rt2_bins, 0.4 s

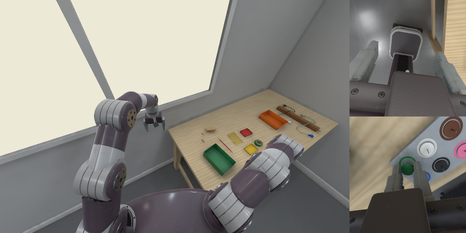R 263 -587 41, 0 1 -100, -24 -97 -1, 21. L 510 49 323, 0 0 -100, 0 -100 0, 94. Base. Camera 23 -14 908, 70 -9 -71, -13 -99 0

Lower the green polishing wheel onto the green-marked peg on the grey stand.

0 128 128 120 128 128 128 214 128 128 128 128 128 128 0 128 128 128
